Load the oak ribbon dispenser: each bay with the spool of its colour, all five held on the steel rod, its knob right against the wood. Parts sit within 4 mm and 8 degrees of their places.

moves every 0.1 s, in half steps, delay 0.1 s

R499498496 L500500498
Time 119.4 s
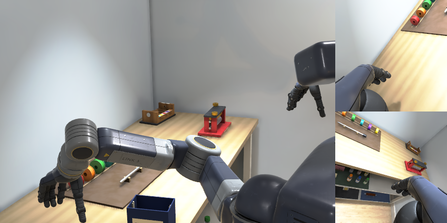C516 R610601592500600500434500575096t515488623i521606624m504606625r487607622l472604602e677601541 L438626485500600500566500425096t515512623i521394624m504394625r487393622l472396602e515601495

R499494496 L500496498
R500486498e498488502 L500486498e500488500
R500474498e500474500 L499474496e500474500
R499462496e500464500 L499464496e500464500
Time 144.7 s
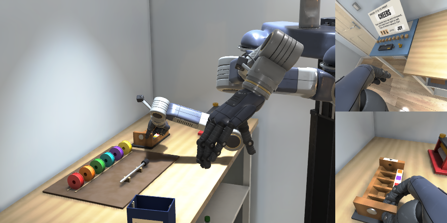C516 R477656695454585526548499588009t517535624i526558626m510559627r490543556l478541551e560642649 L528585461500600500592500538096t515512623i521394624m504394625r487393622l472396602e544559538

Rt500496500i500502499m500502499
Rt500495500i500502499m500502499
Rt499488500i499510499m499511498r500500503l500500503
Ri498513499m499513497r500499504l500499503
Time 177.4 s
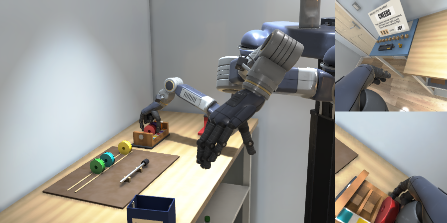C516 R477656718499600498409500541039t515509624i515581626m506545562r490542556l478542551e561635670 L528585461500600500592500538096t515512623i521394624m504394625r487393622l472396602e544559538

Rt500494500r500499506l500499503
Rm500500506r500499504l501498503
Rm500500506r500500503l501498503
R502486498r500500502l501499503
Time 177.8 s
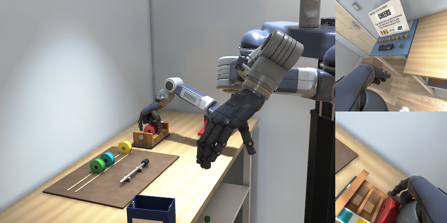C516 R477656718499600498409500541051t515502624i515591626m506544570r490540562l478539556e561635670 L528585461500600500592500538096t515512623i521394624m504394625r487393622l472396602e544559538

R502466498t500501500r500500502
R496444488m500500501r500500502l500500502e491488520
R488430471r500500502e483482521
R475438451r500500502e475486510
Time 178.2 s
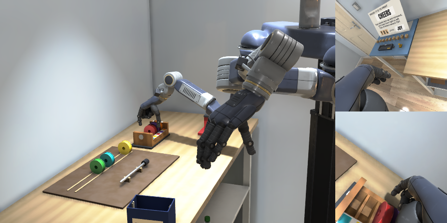C516 R476648716499600498409500541050t515502624i515591626m506544574r490540564l478539558e560634672 L528585461500600500592500538096t515512623i521394624m504394625r487393622l472396602e544559538

R459462427e471492496
R451484412502502500500e472498486
R449494410
R448498408
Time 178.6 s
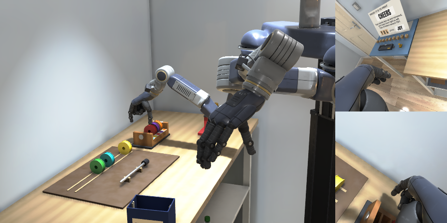C516 R466641699499600499409500542050t515503624i515591626m506544574r490540566l478539559e554632672 L528585461500600500592500538096t515512623i521394624m504394625r487393622l472396602e544559538

R448498408500500500500
R451504416500502500500
R459514425
R470524444500500500500
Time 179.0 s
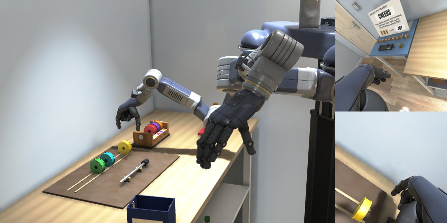C516 R455642680500600500410500543050t515503624i515591626m506544574r490540566l478539559e546631668 L528585461500600500592500538096t515512623i521394624m504394625r487393622l472396602e544559538

R486534470
R496528488
R501512496
hold
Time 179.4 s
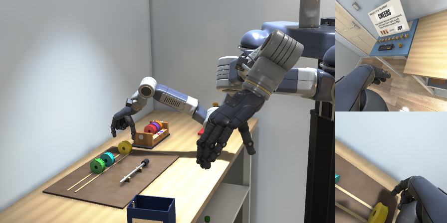C516 R452648674500600500410500543050t515503624i515591626m506544574r490540566l478539559e545632664 L528585461500600500592500538096t515512623i521394624m504394625r487393622l472396602e544559538

hold
R504516499502500500500t501504500i500497500
R504536501502498500500t501505500i500496500
R504542501t500505500i499496500e518510497
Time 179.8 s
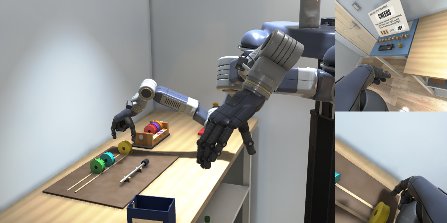C516 R452651674500600500410500543048t515504624i515590626m506544574r490540566l478539559e546633664 L528585461500600500592500538096t515512623i521394624m504394625r487393622l472396602e544559538

R504538501t500505500i500496500
R504528501t500504500i500496500
R502516500t500504500i500496500
R502506500t500504500i500496500
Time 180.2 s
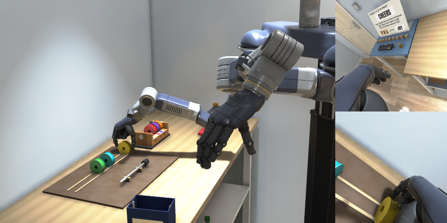C516 R452658675500600500409500542039t515510624i515585626m506544574r490540566l478539559e549635663 L528585461500600500592500538096t515512623i521394624m504394625r487393622l472396602e544559538

Rt500504500i500496500
Ri500495500
Rt500499500i500495500
Rt500502500i500497500
Rt501510499i501492499m500500499r500501498l501501499
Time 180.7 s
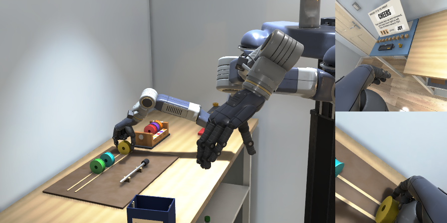C516 R452659675500600501409500542035t515512624i515580626m506544574r490540566l478539559e550635662 L528585461500600500592500538096t515512623i521394624m504394625r487393622l472396602e544559538

Rt501518498i501487498m500500497r500500497l501501497
R502496500t501518498i501484498
R502482500t501519497i502482497m500500497r500500497
R502462500i502482497m500500497r500500497l500500498
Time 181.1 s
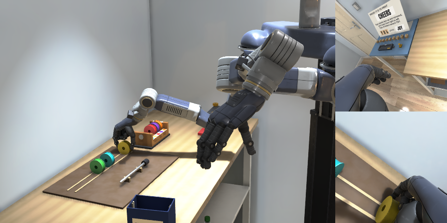C516 R452659675500600500409500542032t515514624i515579625m506544571r490540563l479540557e550635662 L528585461500600500592500538096t515512623i521394624m504394625r487393622l472396602e544559538

R504442499m500500497l500500498
R507426505m500500497r500500497l500501498
R518424524
R531430544m500500497r500501497l500501498
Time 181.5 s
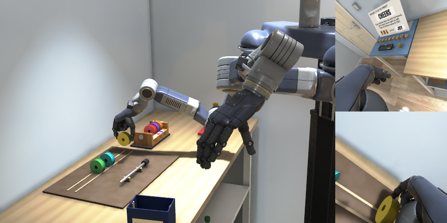C516 R453647675500600501409500542032t515515624i515579625m506544568r490540560l479540554e546632664 L528585461500600500592500538096t515512623i521394624m504394625r487393622l472396602e544559538

R544456564
R552482577m500500497l500501498e528500526
R554494583500498500500m500501498r500501498l500501498
R554498581
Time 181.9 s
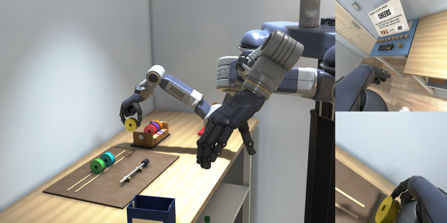C516 R461638688500600501409500542032t515515624i515579625m506544565r490541558l478541552e548631670 L528585461500600500592500538096t515512623i521394624m504394625r487393622l472396602e544559538

R549502574
R544504564m500500499r499502499
R533508548
R520512529
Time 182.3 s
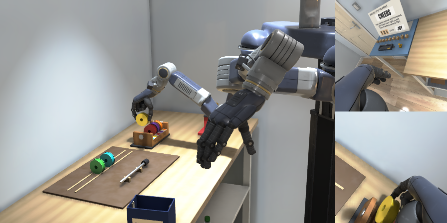C516 R471638705500600500409500541032t515515624i515579625m506545563r490542556l478542551e554631673 L528585461500600500592500538096t515512623i521394624m504394625r487393622l472396602e544559538

R512508514
R505502503500500500500
hold
hold
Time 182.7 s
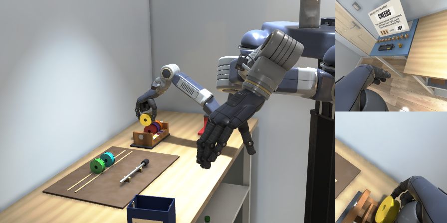C516 R474640710500600500409500541032t515515624i515579625m506545562r490543555l478542551e556632673 L528585461500600500592500538096t515512623i521394624m504394625r487393622l472396602e544559538

R504518499
R504540501
R504550501
R504548499
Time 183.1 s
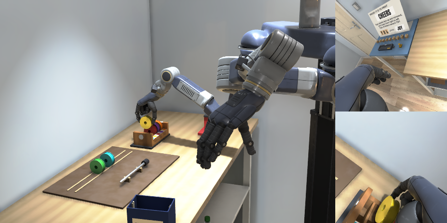C516 R474645710500600500409500541032t515515624i515579625m506545562r490543555l478542551e557633671 L528585461500600500592500538096t515512623i521394624m504394625r487393622l472396602e544559538

R504542499
R502530500
R502518500
R502512498
